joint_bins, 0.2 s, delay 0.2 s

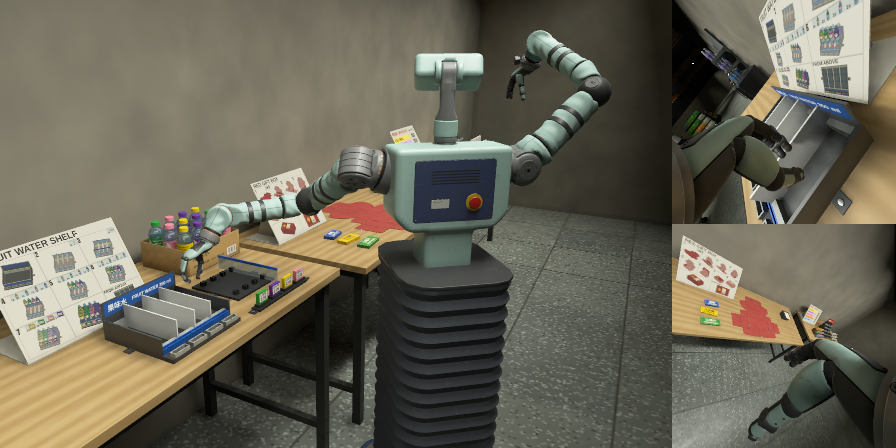R joints 7 130 23 86 152 -94 42, 382 -409 612, 0 0 -100, 100 0 0, 81, tips 13 -10 103, 18 89 104, 3 90 105. L joints 57 22 114 87 -64 -60 49, 171 714 106, -5 5 -100, 62 -78 -7, 26, tips 14 -21 105, 17 -59 105, 4 -59 105. Torso joints 375. Base. Camera -1419 581 759, 94 -18 -30, -19 -98 0

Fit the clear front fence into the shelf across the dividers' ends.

129 128 128 128 128 127 128 255 128 128 128 128 128 128 128 128 128 139 117 124 119 110 116 164 83 128 128 128 128 128 128 128 128 128 128 128 128 128
